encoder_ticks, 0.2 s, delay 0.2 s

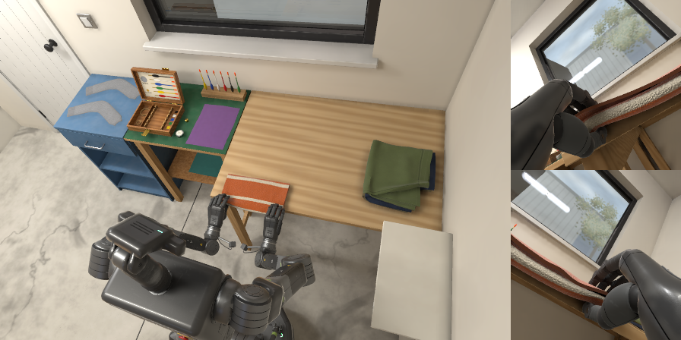R joints 40 13 -115 58 -63 -91 142, 494 -79 6, 94 5 -35, 35 2 94, 22, tips 15 29 124, 21 66 125, 4 66 125, -13 66 121, -27 68 109. L joints 35 22 -105 63 -69 -92 140, 481 144 5, 94 5 -35, -35 -1 -94, 14, tips 16 -36 122, 21 -64 125, 4 -66 124, -12 -64 122, -28 -65 110. Torso joints 387. Base. Camera -115 -433 1401, 47 30 -83, 33 -93 -15
2503,2201,739,2707,1328,1010,3665,22,15,29,124,21,66,125,4,66,125,-13,66,121,-27,68,109,2444,2293,848,2765,1261,1006,3638,14,16,-36,122,21,-64,125,4,-66,124,-12,-64,122,-28,-65,110,387,0,0,2048

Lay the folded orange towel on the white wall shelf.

2503,2202,740,2711,1328,1009,3663,3,16,42,121,21,58,124,4,63,124,-13,60,121,-27,62,109,2453,2292,831,2770,1275,998,3639,0,17,-49,119,20,-55,122,4,-61,123,-12,-61,122,-28,-64,110,387,0,0,2048
